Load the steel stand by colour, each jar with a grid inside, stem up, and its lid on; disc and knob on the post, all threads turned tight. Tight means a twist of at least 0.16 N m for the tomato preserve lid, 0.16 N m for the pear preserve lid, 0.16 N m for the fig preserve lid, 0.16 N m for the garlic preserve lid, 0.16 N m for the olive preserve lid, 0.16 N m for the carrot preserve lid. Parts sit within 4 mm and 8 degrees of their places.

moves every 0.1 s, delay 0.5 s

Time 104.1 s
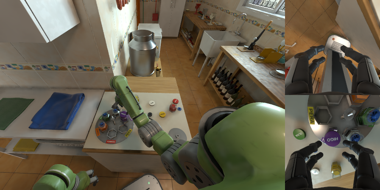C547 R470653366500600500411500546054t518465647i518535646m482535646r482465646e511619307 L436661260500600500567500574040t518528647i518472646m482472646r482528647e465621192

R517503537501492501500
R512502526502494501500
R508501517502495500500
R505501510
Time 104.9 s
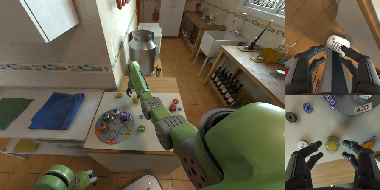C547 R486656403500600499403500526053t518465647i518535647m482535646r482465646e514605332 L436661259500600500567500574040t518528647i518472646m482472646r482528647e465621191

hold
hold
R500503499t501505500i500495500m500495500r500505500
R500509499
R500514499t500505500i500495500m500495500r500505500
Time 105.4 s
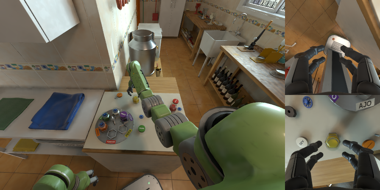C547 R487657405500600500403500524053t518465647i518535647m482535646r482465646e514603333 L436661259500600500567500574040t518528647i518472646m482472646r482528647e465621191

R500516498t500505500i500495500m500495500r500505500
R500514498t500505500i500495500m500495500r500505500
R501509498t500505500i500495500m500495500r500505500
R501503499t500505500i500495500m500495500r500505500
Rt500505500i500495500m500495500r500505500
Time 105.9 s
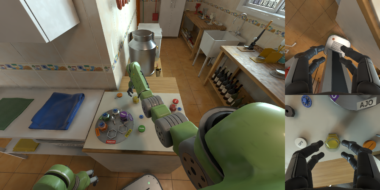C547 R486659405500600500403500525045t519470647i518531647m482531646r482469647e514603333 L436661259500600500567500574040t518528647i518472646m482472646r482528647e465621191

Rt500505500i500495500m500495500r500505500
Rt500501500i500498500m500495500r500505500
R500499499i500500499m500495500r500505500
Rt500499499m500501500r500505500
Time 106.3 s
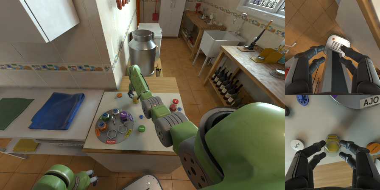C547 R487664405500600500403500524033t519476647i518525647m482526646r482474646e514605333 L436661259500600500567500574040t518528647i518472646m482472646r482528647e465621191

R500498499t500507498i500491498m500493498r500507498
R500492499t500517494i500477492m500479492r500520492
R500484498500499500500t500525489i500465484m500466483r500532483
R499470493500498500500t500526488i500463481m500465481r500534481
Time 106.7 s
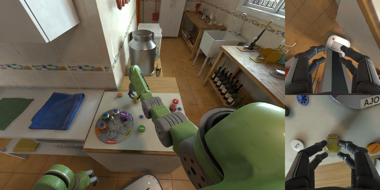C547 R487664405500600500403500524028t519478647i518523647m482521647r482479647e514605333 L436661259500600500567500574040t518528647i518472646m482472646r482528647e465621191

R497460486500497500500t499525488
R492456472500495500500
R487459458499492500500
R484469448499490500500
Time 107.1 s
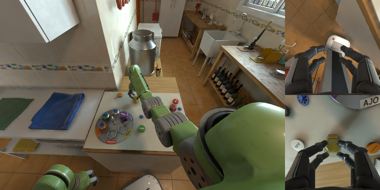C547 R486663405500600500403500524024t519481646i518521646m482518646r482482646e514605333 L436661259500600500567500574040t518528647i518472646m482472646r482528647e465621191

R482479444499488500500
R481488440499485500500
R481493439499483500500
R482496438499482499500
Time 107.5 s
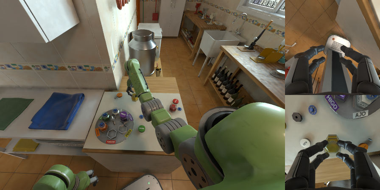C547 R484648397500600501402500519022t519482646i518520646m482517646r482483646e514606329 L436661259500600500567500574040t518528647i518472646m482472646r482528647e465621191

R482497438499481499500
R482500440499481500500
R483505445499482500500
R487518457499484500500
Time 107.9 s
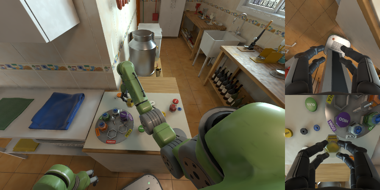C547 R477640375499600501400499500022t519482646i518520646m482517646r482483646e513606315 L436661259500600500567500574040t518528647i518472646m482472646r482528647e466621191

R492529471499486500500
R496533484498489499500
R498527493499492500500
R500519497500494500500
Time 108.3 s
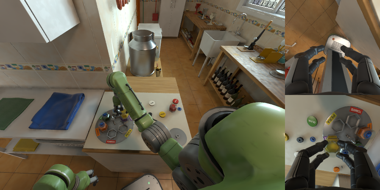C547 R470640351499600501403500474022t519482646i518520646m482517646r482483646e516606297 L436661260500600500567500574040t518528647i518472646m482472646r482528647e465621192

R501512498500496500500
R501505499
R501501499
hold
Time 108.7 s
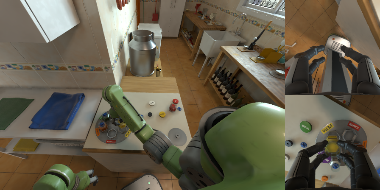C547 R466651340500600500410500457022t519482646i518520646m482517646r482483646e518614290 L436661260500600500567500574040t518528647i518472646m482472646r482528647e465621192

hold
R500501499500499501500
R500503499
R500505499500499500500
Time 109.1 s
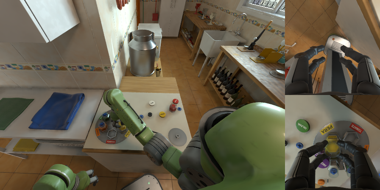C547 R466656340500600500412500453022t519482646i518520646m482517646r482483646e518618289 L436661260500600500567500574040t518528647i518472646m482472646r482528647e465621192

R501506500e501501499
R501508499e502501498
R501510499e502503498
R501510499
R501509499
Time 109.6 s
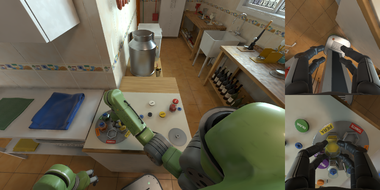C547 R466657340500600500412499452022t519482646i518520646m482517646r482483646e518619288 L436661260500600500567500574040t518528647i518472646m482472646r482528647e465621192

R500506499i501465481m501467482r501533482
R501504499i501465481m501467482r501533482
R501501499i501465482m501467482r501533482
Ri501465482m501467482r501533482
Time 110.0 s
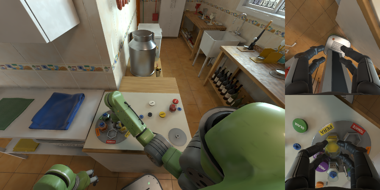C547 R466661340500600500412500452022t519482646i518520646m482517646r482483646e519620288 L436662260500600500567500574040t518528647i518472646m482472646r482528647e465621192

Ri501465482m501467482r501533482
Ri501465482m501467482r501533482
Rt499518492i501473488m501474488r501526488
Rt500506498i500490497m500491497r500509497
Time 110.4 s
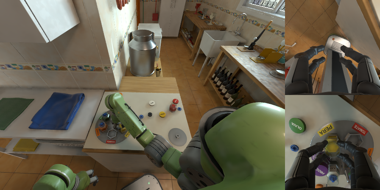C547 R466664340500600500412500452022t519482646i518520646m482517646r482483646e519621288 L436661260500600500567500574040t518528647i518472646m482472646r482528647e465621192

R501499499t500499500i500501500m500501500r500499500
Rt500499500m500501500
Rt500499500i500501500m500501500r500499500
Rt500498500i500501500m500501500r500499500
Rt500494500i500505500m500506500r500493500
R501498499t499487500i500512500m500514500r500486500
R501495499t499484500i500518500m500521500r500480500
R501488499t499487500i500514500m500516500
R504482500500498500500i500508500m500508500r500491500
R514477500500493500500i500502500r500497500
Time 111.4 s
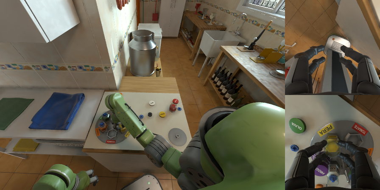C547 R466663340500600500412500452028t520479646i518523646m482520646r482480646e519621288 L436661260500600500567500574040t518528647i518472646m482472646r482528647e465621192

R527478501500487500500
R545491501500477500500
R559507502500467500500
R562522502500459500500
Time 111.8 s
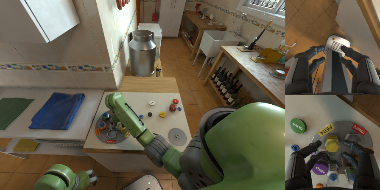C547 R466661340500600500412500452059t519463646i518538647m482538646r482463646e519620288 L436661260500600500567500574040t518528647i518472646m482472646r482528647e465621192

R555530502500455499500
R538533501501457499500
R521531500501464499500
R508524500501475499500
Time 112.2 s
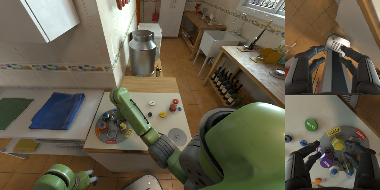C547 R477654340499600500423500436064t519460646i518540647m482540646r482460646e525616285 L436661260500600500567500574040t518528647i518472646m482472646r482528647e466621192

R503516500500484499500
R500507499500492500500
R500502499
hold
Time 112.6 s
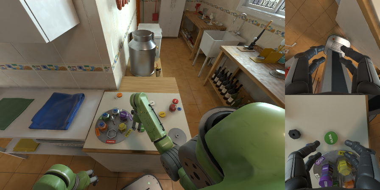C547 R498665341499600500472500404064t519460646i518540647m482540646r482460646e535618276 L436661260500600500567500574040t518528647i518472646m482472646r482528647e465621192

hold
R500504500t500505500i500495500m500495500r500505500
R500508500
R500513500t500505500i500495500m500495500r500505500
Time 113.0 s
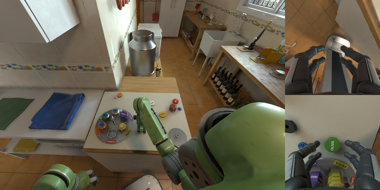C547 R500672341500600500498500400064t519460646i518540647m482540646r482460646e536620274 L436661260500600500567500574040t518528647i518472646m482472646r482528647e465621192

R500515500t500505500i500495500m500495500r500505500
R500513500t500505500i500495500m500495500r500505500
R500508500t500505500i500495500m500495500r500505500
Rt500505500i500495500m500495500r500505500
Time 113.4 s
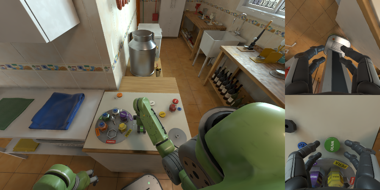C547 R500673341500600500499500400062t519461646i518539647m482539646r482461646e536621274 L436661260500600500567500574040t518528647i518472646m482472646r482528647e465621192

Rt500505500i500495500m500495500r500505500
Rt500504500i500495500m500495500r500505500
Rt500504500i500495500m500495500r500505500
Rt500499500i500495500m500501500r500505500
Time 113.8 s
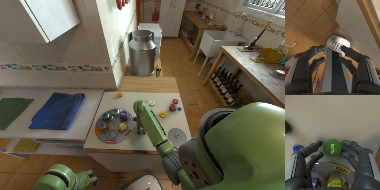C547 R500679341500600500499500400049t519468646i518533647m482533646r482467646e536623274 L436661260500600500567500574040t518528647i518472646m482472646r482528647e465621192

Rt500499500i500495500m500501500r500499500
Ri500495500r500499500
Rt500501500i500498500m500499500r500501500
R501500500t500509497i500486496m500486496r500515496
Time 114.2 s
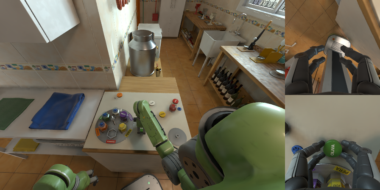C547 R500679342500600500498500400041t519473646i518531647m482528647r482472646e536623275 L436661260500600500567500574040t518528647i518472646m482472646r482528647e465621192

R500493500t500518494i500474491m500474491r500527491
R499483500t500523491i500467486m500467486r500533485
R495467501500497500500m500469487
R488454503500494500500t499520492i500469487m500470488r500532486
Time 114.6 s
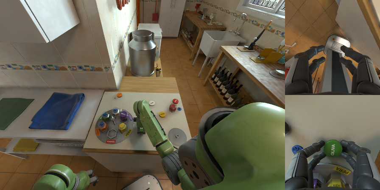C547 R500679342500600500498500400039t519473647i518528647m482529647r482473647e536623274 L436661260500600500567500574040t518528647i518472646m482472646r482528647e465621192

R475448507500490500500
R462450511500487500500
R449459514500482500500
R441470517500478500500
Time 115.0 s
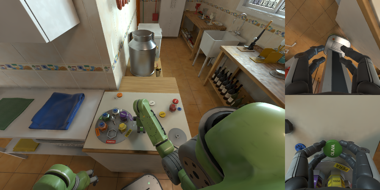C547 R500675341500600500499500400032t519477646i518525646m482525646r482476646e536622274 L436661260500600500567500574040t518528647i518472646m482472646r482528647e465621192

R436481518500475500500
R434488519500472501500
R434492519500471501500
R434495519501472501500
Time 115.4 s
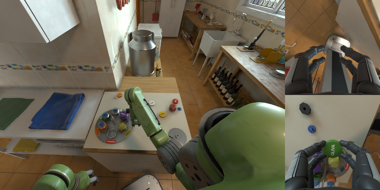C547 R488654345500600500514500401032t519477645i518525646m482525646r482477646e531613282 L436661260500600500567500574040t518528647i518472646m482472646r482528647e465621192

R437502518501474501500
R443509516501477502500
R459515511501482502500e471497516 Le500499501
R476519507501486502500
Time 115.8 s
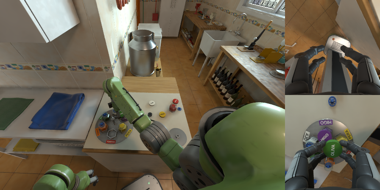C547 R462647352501600499549499413032t519477645i518525646m482525646r482477646e514603296 L436661260500600500567500574040t518528647i518472646m482472646r482528647e465621192

R490519503501491502500
R498513502501494502500
R501508500
hold
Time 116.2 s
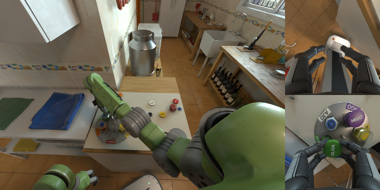C547 R437649359501600499576498435032t519477645i518525646m482525646r482477646e495595308 L436661260500600500567500574040t518528647i518472646m482472646r482528647e466621191

R501501500
hold
hold
hold
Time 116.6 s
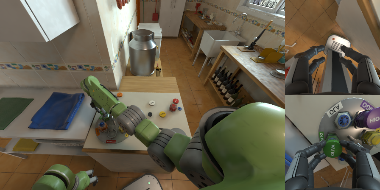C547 R432654361500600500584500445032t519477645i518525646m482525646r482477646e490595310 L436661259500600500567500574040t518528647i518472646m482472646r482528647e466620191

R502501499
R501503500
R501506500
R501507500
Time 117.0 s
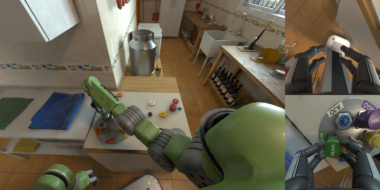C547 R432655361500600500584500445032t519477645i518525646m482525646r482477646e491596310 L436661260500600500567500574040t518528647i518472646m482472646r482528647e466620192

R501508499
R501508499
R501506499
R501503500500502500500
R501500500500511500500
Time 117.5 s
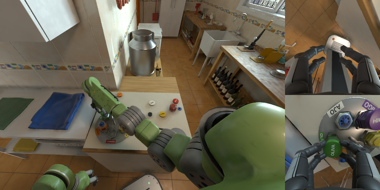C547 R432656361500600500584500445032t519477645i518525646m482525646r482477646e490596310 L436661260500600500567500574040t518528647i518472646m482472646r482528647e466620192

R501501500500522500500
R501501500500536500500
R502501500500547500500
R502501500500553500500
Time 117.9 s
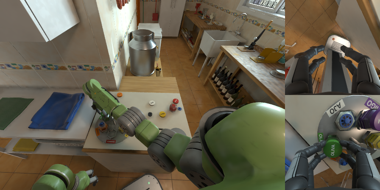C547 R432660361500600500584500445032t519477645i518525646m482525646r482477646e491598310 L436661260500600500567500574040t518528647i518472646m482472646r482528647e466620191

R502501500500554500500
R501501500500554500500
R501501500500554500500
R502501500500554500500
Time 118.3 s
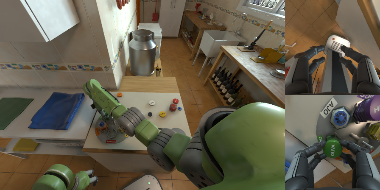C547 R432660361500600500564500423032t519477645i518525646m482525646r482477646e490599311 L436661260500600500567500574040t518528647i518472646m482472646r482528647e466620192

R502501500500554500500
R501501500500554500500
R501501499500553500500
R501501499500553500500
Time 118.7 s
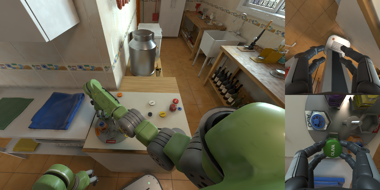C547 R432660361500600500494500400032t519477645i518525646m482525646r482477646e490602311 L436661260500600500567500574040t518528647i518472646m482472646r482528647e466620192

R501501500500554500500
R501501500500554500500
R501501500500553500500
R501501500500548500500
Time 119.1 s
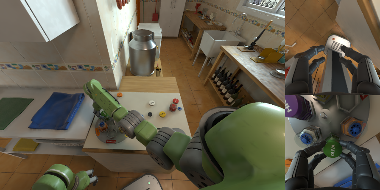C547 R432660361500600500427500432032t519477645i518525646m482525646r482477646e490605311 L436661260500600500567500574040t518528647i518472646m482472646r482528647e466620192

R501501500500541500500
R502501500500532500500
R502501500500524500500
R502501500500517500500
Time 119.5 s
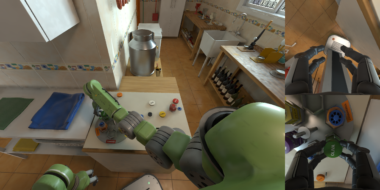C547 R432661361500600500400500501032t519477645i518525646m482525646r482477646e490607311 L436661260500600500567500574040t518528647i518472646m482472646r482528647e465620192

R501501500500511500500i501470488m501470488r501531487
R501500500500506501500
hold
hold
